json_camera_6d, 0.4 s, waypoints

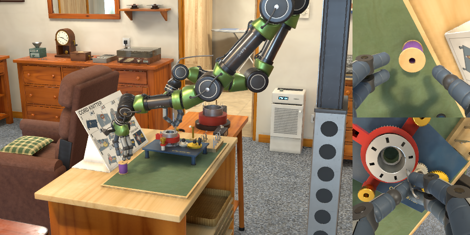R -5 24 2166, 20 92 33, 92 -29 27, 0, tips 0 -7 145, 12 5 146, -12 4 146. L -227 156 2001, 3 97 25, -58 -19 79, 52, tips 0 35 146, 12 -34 147, -12 -34 147. Base. Camera 795, -1 -96 -28
{"right": {"position": [-0.005, 0.024, 2.166], "rotation": [-0.342, -0.252, 0.905, 0.919, -0.291, 0.266], "gripper": 0.000, "thumb": [0.000, -0.007, 0.145], "index": [0.012, 0.005, 0.146], "middle": [-0.012, 0.004, 0.146]}, "left": {"position": [-0.227, 0.156, 2.001], "rotation": [-0.816, 0.172, -0.552, -0.577, -0.188, 0.795], "gripper": 0.052, "thumb": [0.000, 0.035, 0.146], "index": [0.012, -0.034, 0.147], "middle": [-0.012, -0.034, 0.147]}, "base": [0.000, 0.000, 0.000]}

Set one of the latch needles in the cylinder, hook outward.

{"right": {"position": [-0.003, 0.042, 2.172], "rotation": [-0.472, -0.230, 0.851, 0.863, -0.317, 0.393], "gripper": 0.000, "thumb": [0.000, -0.004, 0.143], "index": [0.012, 0.000, 0.145], "middle": [-0.012, 0.003, 0.145]}, "left": {"position": [-0.227, 0.155, 2.001], "rotation": [-0.816, 0.171, -0.552, -0.577, -0.188, 0.795], "gripper": 0.052, "thumb": [0.000, 0.035, 0.146], "index": [0.012, -0.034, 0.147], "middle": [-0.012, -0.034, 0.147]}, "base": [0.000, 0.000, 0.000]}
